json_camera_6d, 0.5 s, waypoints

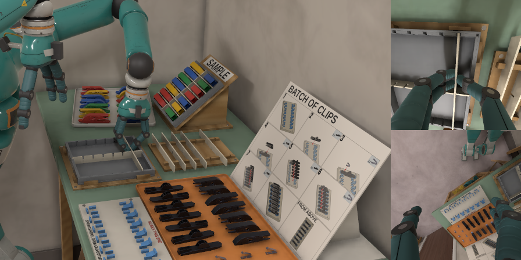R -297 -45 1153, -6 92 40, 22 -38 90, 126, tips 0 -75 146, 12 74 147, -12 74 147. L -183 45 1670, -16 92 35, 93 2 37, 0, tips 0 8 145, 12 -7 146, -12 -7 146. Base. Camera 1545, 5 -92 -40
{"right": {"position": [-0.297, -0.045, 1.153], "rotation": [-0.975, -0.136, 0.176, 0.216, -0.377, 0.901], "gripper": 0.126, "thumb": [0.000, -0.075, 0.146], "index": [0.012, 0.074, 0.147], "middle": [-0.012, 0.074, 0.147]}, "left": {"position": [-0.183, 0.045, 1.670], "rotation": [-0.337, -0.385, 0.859, 0.928, 0.016, 0.371], "gripper": 0.000, "thumb": [0.000, 0.008, 0.145], "index": [0.012, -0.007, 0.146], "middle": [-0.012, -0.007, 0.146]}, "base": [0.000, 0.000, 0.000]}

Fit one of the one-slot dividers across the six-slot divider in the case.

{"right": {"position": [-0.296, -0.044, 1.153], "rotation": [-0.975, -0.137, 0.176, 0.216, -0.377, 0.901], "gripper": 0.126, "thumb": [0.000, -0.075, 0.146], "index": [0.012, 0.074, 0.147], "middle": [-0.012, 0.074, 0.147]}, "left": {"position": [-0.183, 0.044, 1.669], "rotation": [-0.337, -0.385, 0.859, 0.928, 0.016, 0.372], "gripper": 0.006, "thumb": [0.000, 0.012, 0.145], "index": [0.012, -0.011, 0.146], "middle": [-0.012, -0.011, 0.146]}, "base": [0.000, 0.000, 0.000]}
